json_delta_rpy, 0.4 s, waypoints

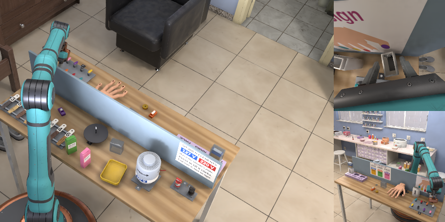R 581 396 76, -51 -14 -85, -27 96 0, 57. Base. Camera -483 -758 1583, 61 27 -75, 53 -84 13

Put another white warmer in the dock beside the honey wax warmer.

{"arm": {"position": {"x": 0.1, "y": 0.6, "z": -0.5}, "grip": 0.40}}
